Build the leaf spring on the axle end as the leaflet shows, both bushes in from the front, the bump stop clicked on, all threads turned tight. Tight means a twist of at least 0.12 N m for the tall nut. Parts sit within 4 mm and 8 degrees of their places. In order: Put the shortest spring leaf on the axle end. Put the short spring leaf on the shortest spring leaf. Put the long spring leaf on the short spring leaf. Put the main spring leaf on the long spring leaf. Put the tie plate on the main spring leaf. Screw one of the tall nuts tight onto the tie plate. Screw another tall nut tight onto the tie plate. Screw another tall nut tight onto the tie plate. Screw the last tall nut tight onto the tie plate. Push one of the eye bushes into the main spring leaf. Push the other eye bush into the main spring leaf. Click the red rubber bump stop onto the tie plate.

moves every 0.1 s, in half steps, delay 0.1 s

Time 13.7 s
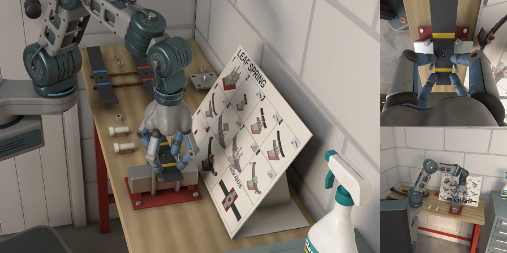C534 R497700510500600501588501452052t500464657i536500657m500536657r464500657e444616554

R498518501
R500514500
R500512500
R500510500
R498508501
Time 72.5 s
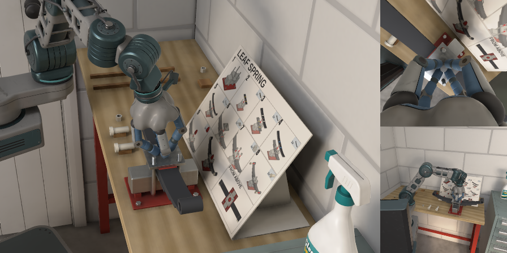C534 R494698517519597515528509405014t500483657i517500657m500516657r484500657e436622557

Rt500496500i504500500m500505500r496500500
hold
Rr497500500
Rr497500500
hold
hold
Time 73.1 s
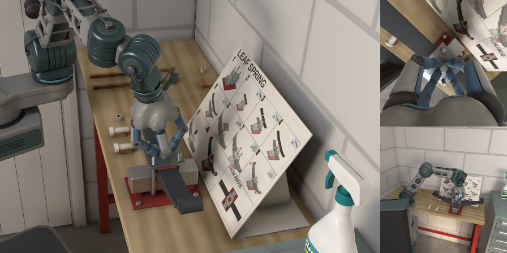C534 R494698517519597515528509405024t500479657i521500657m500522657r480500656e436622557

R500486500r497500501
R499472503t500499500i502500500m500501500r496500501
R498458508497496499500t500498500m500502500r498500501
R495450524492492498500i502500500
R487450554480488493500
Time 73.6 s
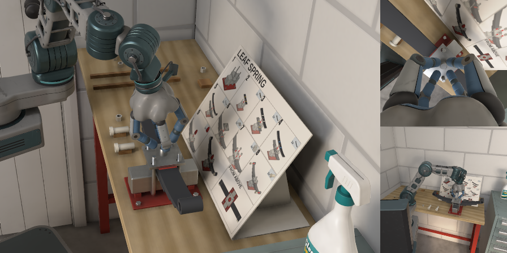C534 R494693518519597514530508405025t500478657i522500657m500522657r477500657e436620558

R477452582466482489500i501500500
R470456602455478486500t500499500
R465462608451474486500
R459470611457470492500
R459474618466464496500
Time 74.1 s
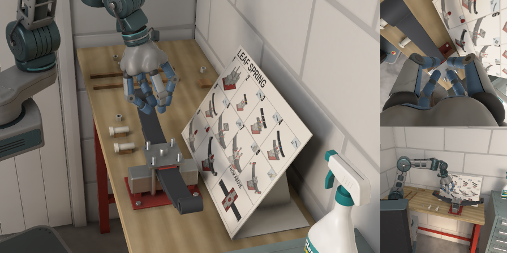C534 R488680541530595487547473416028t500476657i524500657m500524657r476500657e416612591

R462482620479458500500
R462486620489454504500
R462494620493452508500
R463500622495450507500
R463506622494448506500
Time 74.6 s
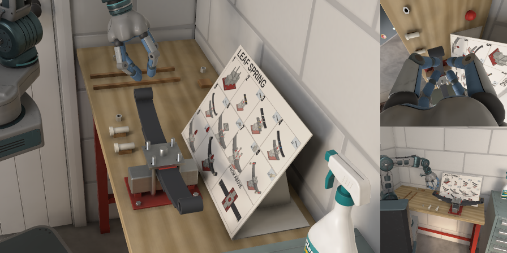C534 R479676569535593484573463442028t500476657i524500657m500524657r476500657e391609610

R462512620495446503500
R463518622495446503500
R464522619495446503500
R466528618494446501500
R465532617496446500500
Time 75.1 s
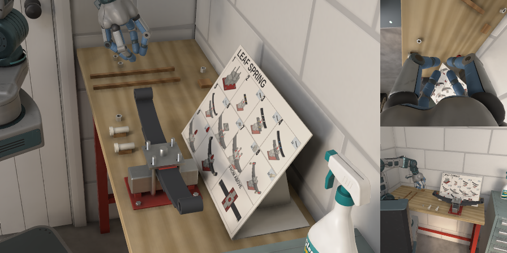C534 R469680602537593496592463485028t500476657i524500657m500524657r476500657e375609613

R465534617495446498500
R465536617495448498500
R465538617496450498500
R466540614496450498500
R466540614498452497500
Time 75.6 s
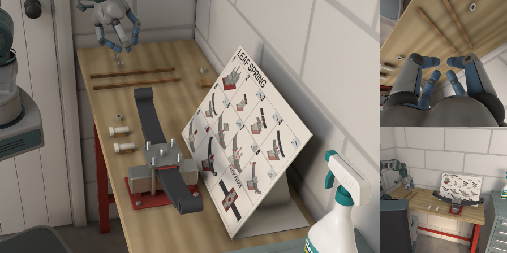C534 R460689634537593509587463532028t500476657i524500657m500524657r476500657e369608612

R466542614502454496500
R467544613505458497500
R472544608505462497500e525510527
R476542596504468495500
R477540582502476496500
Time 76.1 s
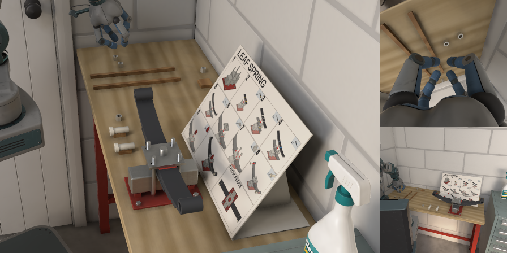C534 R451702667532591524564460565028t500476657i524500657m500524657r476500657e375609616

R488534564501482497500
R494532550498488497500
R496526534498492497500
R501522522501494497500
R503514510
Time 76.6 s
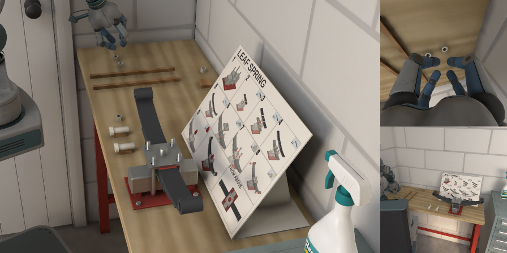C534 R448710680532591527554459573028t500476657i524500657m500524657r476500657e380613624

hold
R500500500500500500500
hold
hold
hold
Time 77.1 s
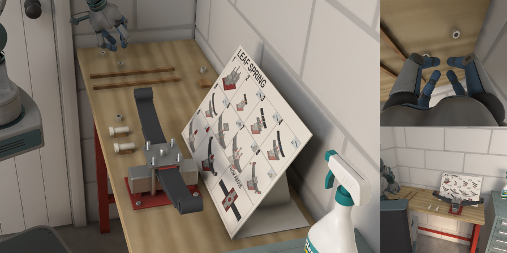C534 R449712682532591528553458574028t500476657i524500657m500524657r476500657e382613625

hold
R486500508499500503500
R472504516496502505500
R464506522489502513500
R462508526482504522500
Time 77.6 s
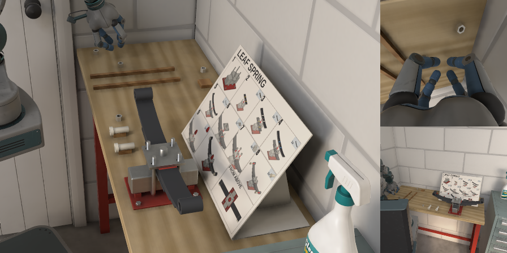C534 R445712684529592526555462574028t500476657i524500657m500524657r476500657e381613626

R465512527477506529500
R466516526474508531500
R473520522474508531500
R478522517478506526500
R484524512487504517500
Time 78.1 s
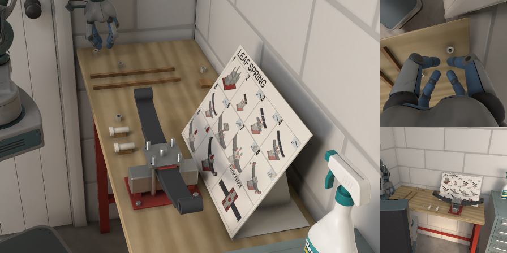C534 R436716690505600504565493575028t500476657i524500657m500524657r476500657e389618637

R488526507
R493526504499500503500
R498524501
R502522499
R501522497
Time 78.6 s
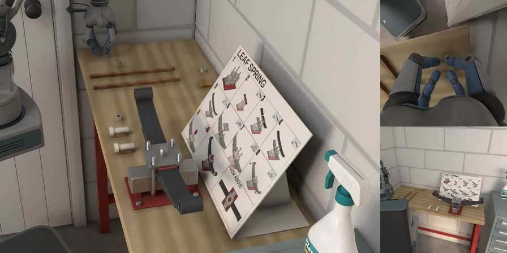C534 R433722692500600500566500575028t500476657i523500657m500524657r476500657e394622643

hold
Ri504500503
Ri505500504
Ri506500504
Ri507500505
hold
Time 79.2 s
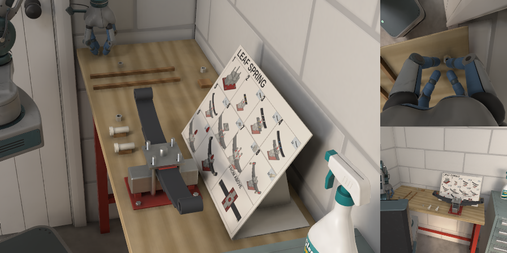C534 R433723692499600502566499575028t500476657i521500655m500524657r476500657e394622642

Ri508500505
R502512496i509500505
R502498496i509500506
R502478495498500497500i509500506
R501454493502500495500
R500432484511500487500i499500499
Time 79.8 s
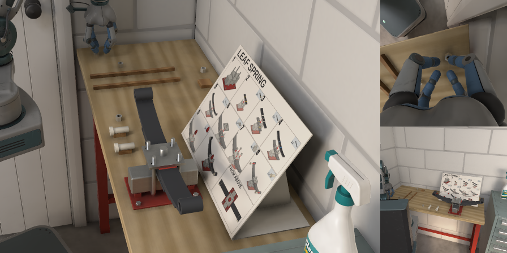C534 R433721691500600501566500575028t500476657i527500660m500524657r476500657e393621641

R499422470523500480500i495500497e430458429
R498420460529500474500
R499422454532500471500
R504424450526502474500
R503418445516502479500i499500499
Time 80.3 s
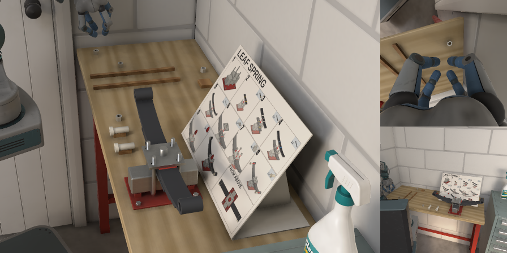C534 R434699683521595524563469571028t500476657i525500658m500524657r476500657e375611623

R502410439505500485500
R505408435496500493500
R505414435492502498500
R504424442491502500500
R504438450493502499500
